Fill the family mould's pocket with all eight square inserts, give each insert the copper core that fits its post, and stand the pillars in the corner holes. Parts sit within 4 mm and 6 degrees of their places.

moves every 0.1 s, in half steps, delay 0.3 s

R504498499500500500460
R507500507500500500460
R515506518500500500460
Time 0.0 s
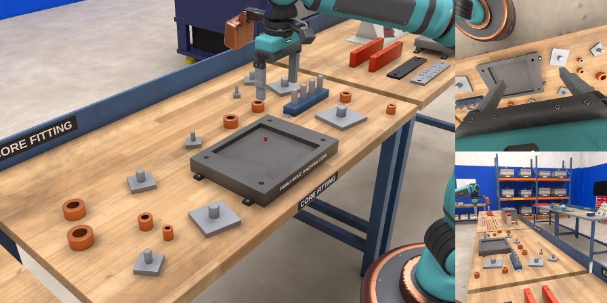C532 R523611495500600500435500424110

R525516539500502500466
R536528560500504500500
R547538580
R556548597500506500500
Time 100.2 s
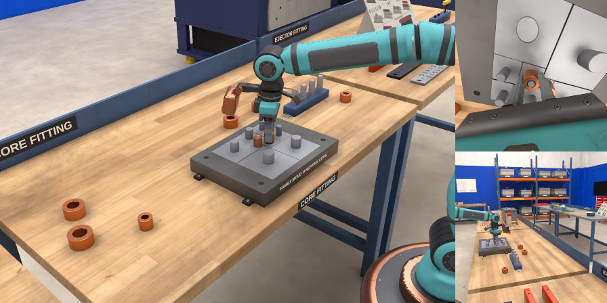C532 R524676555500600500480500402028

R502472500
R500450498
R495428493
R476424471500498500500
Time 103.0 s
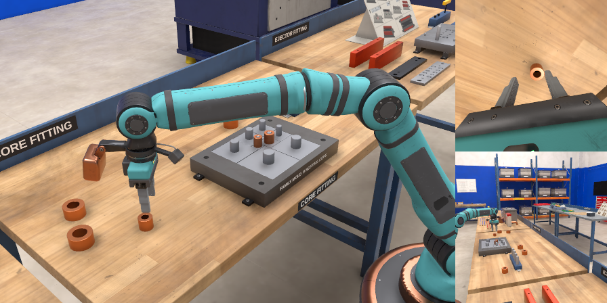C532 R445676474500600500498500400055

hold
hold
R504504499
R504516499
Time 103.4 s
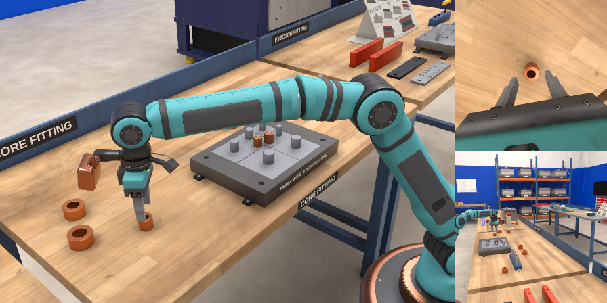C532 R443679473500600500498500400055

R504530499
R504542499
R502542500
R502532500
R502520500500500502460
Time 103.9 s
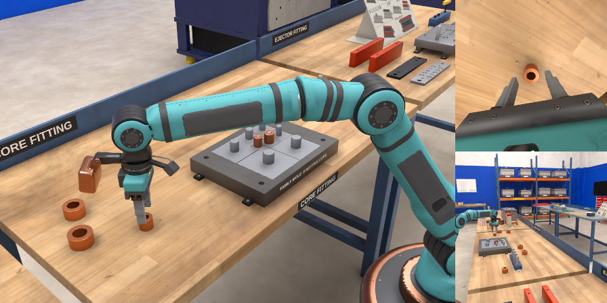C532 R444682472500600500498500400055

R502508502500500502460
R504502501500500500460
R504498501500500500490
R502498500500500500490
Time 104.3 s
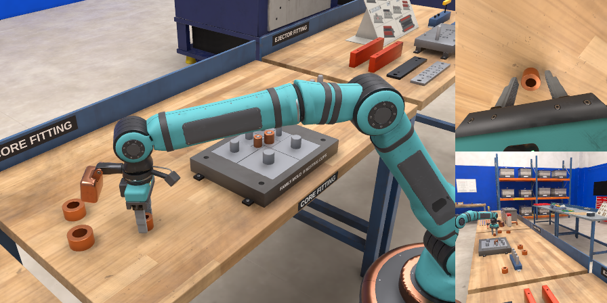C532 R443688472500600500498500400047

R502498500500500500490
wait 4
R504484501
R507466505
R521442519
R540426539
R561424562
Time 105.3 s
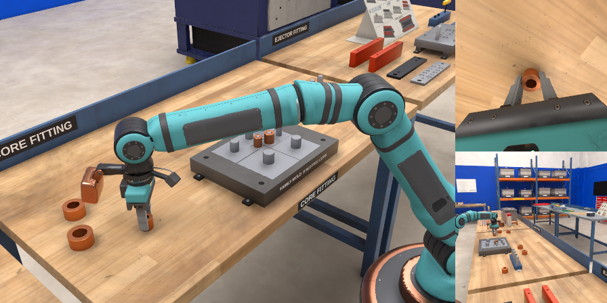C532 R443688472500600500498500400033

R580432584
R594446596
R599458604
R601468605
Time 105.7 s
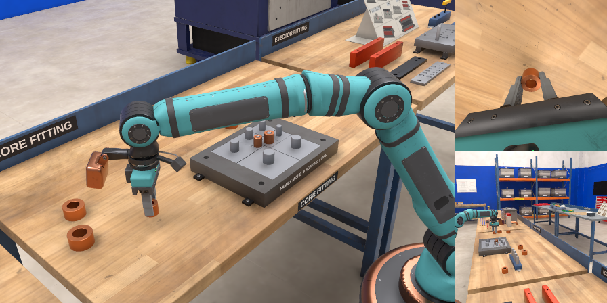C532 R450677479500600500498500400033

R603472607
R603472607
R604472609
R604474609
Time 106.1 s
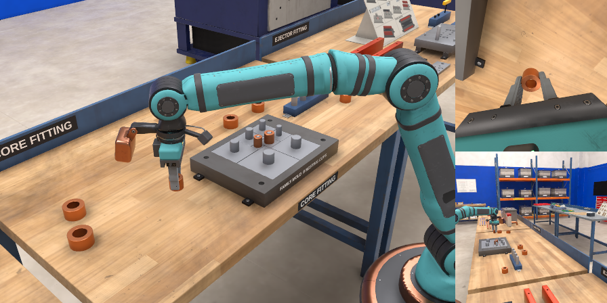C532 R465671496500600500498500400033

R603474607
R605474607
R605474607
R604474609
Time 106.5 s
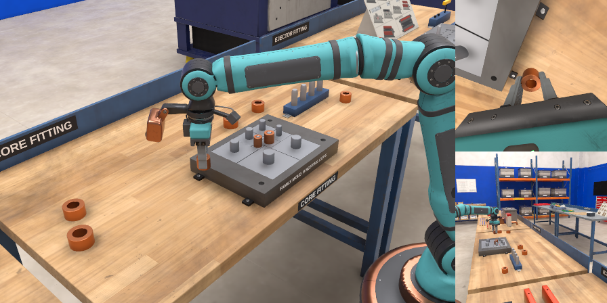C532 R482667513500600500498500400033

R604474609
R603474607
R603474607
R603474607
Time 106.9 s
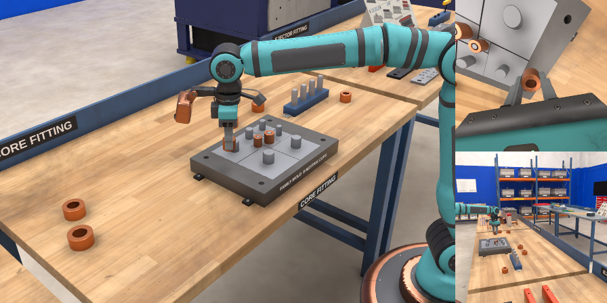C532 R499664531500600500498500400033

R601478607
R599488604
R592500597
R573520577
